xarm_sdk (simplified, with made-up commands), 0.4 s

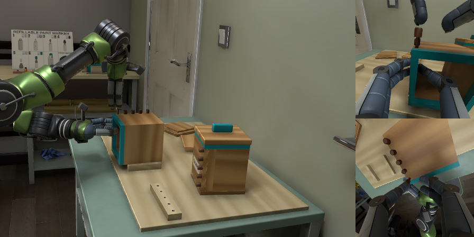R 578 75 1000, 7 16 -98, -38 -91 -17, 21, tips 0 -20 146, 12 18 147, -12 18 147. L 590 96 912, 100 8 0, 8 -100 -1, 5, tips 0 11 143, 12 -11 145, -12 -11 145. Base. Camera 312 -1055 1296, 37 89 -28, 93 -37 6
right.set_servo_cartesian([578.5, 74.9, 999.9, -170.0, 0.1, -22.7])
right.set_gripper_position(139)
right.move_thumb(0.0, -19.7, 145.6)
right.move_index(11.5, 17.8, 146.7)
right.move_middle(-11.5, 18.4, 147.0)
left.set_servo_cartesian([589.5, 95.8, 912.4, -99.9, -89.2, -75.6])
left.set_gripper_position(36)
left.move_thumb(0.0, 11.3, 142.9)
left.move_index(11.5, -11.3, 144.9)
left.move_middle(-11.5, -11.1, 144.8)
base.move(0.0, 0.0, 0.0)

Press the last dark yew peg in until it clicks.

right.set_servo_cartesian([578.0, 74.1, 986.6, -167.4, -0.1, -22.8])
right.set_gripper_position(141)
right.move_thumb(0.0, -19.6, 145.5)
right.move_index(11.5, 17.9, 146.7)
right.move_middle(-11.5, 17.8, 146.9)
left.set_servo_cartesian([589.7, 95.5, 912.7, -99.2, -89.1, -76.3])
left.set_gripper_position(0)
left.move_thumb(0.0, -6.6, 134.1)
left.move_index(11.5, 7.3, 135.9)
left.move_middle(-11.5, 5.8, 136.5)
base.move(-0.1, 0.1, 0.0)
